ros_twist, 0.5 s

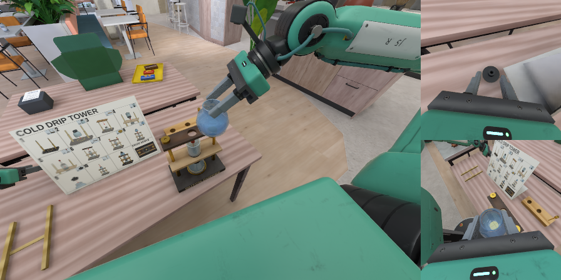R 395 -125 1156, 17 70 -70, 98 -22 1, 50. L 645 579 832, 69 -21 -70, -29 -96 0, 44. Base. Camera 127 -24 1362, 61 -21 -77, -33 -94 0

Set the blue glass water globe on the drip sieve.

right_twist: {linear: {x: 0.092, y: 0.082, z: -0.026}, angular: {x: 0.00, y: 0.00, z: 0.00}}
right_gripper: {position: 0.040}
left_twist: {linear: {x: 0.000, y: 0.000, z: 0.000}, angular: {x: 0.00, y: 0.00, z: 0.00}}
left_gripper: {position: 0.044}
cmd_vel: {linear: {x: 0.000, y: 0.000}, angular: {z: 0.000}}
